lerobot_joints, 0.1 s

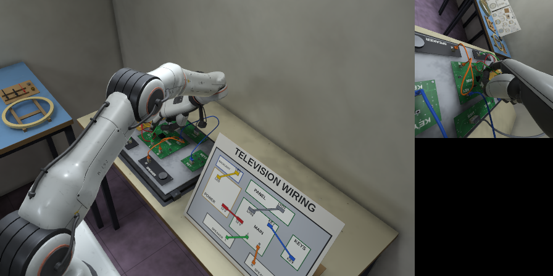R joints -24 64 59 -110 -75 62, 653 425 69, 21 22 -95, -65 76 4, 0, tips 47 111 134, 41 157 172, 8 57 91, -14 53 84, -31 53 77. Torso joints 585. Base. Camera 88 -459 967, 46 58 -67, 78 -62 0
{"j1.pos": -23.5, "j2.pos": 64.1, "j3.pos": 59.4, "j4.pos": -110.3, "j5.pos": -74.8, "j6.pos": 62.3, "grip.pos": 0, "thumb_x.pos": 46.6, "thumb_y.pos": 111.1, "thumb_z.pos": 134.3, "index_x.pos": 40.8, "index_y.pos": 157.3, "index_z.pos": 171.6, "middle_x.pos": 7.6, "middle_y.pos": 57.3, "middle_z.pos": 90.9, "ring_x.pos": -13.9, "ring_y.pos": 53.3, "ring_z.pos": 83.5, "little_x.pos": -31.3, "little_y.pos": 53.1, "little_z.pos": 77.2, "t1.pos": 584.8, "forward.pos": 0.0, "left.pos": 0.0, "turn_left.pos": 0.0}

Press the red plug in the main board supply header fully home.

{"j1.pos": -24.1, "j2.pos": 63.0, "j3.pos": 60.9, "j4.pos": -112.1, "j5.pos": -72.3, "j6.pos": 61.9, "grip.pos": 0, "thumb_x.pos": 46.8, "thumb_y.pos": 111.5, "thumb_z.pos": 134.2, "index_x.pos": 40.9, "index_y.pos": 154.0, "index_z.pos": 173.0, "middle_x.pos": 7.6, "middle_y.pos": 56.7, "middle_z.pos": 91.2, "ring_x.pos": -14.1, "ring_y.pos": 53.4, "ring_z.pos": 83.9, "little_x.pos": -30.7, "little_y.pos": 53.2, "little_z.pos": 76.9, "t1.pos": 584.4, "forward.pos": 0.1, "left.pos": 0.1, "turn_left.pos": 0.0}
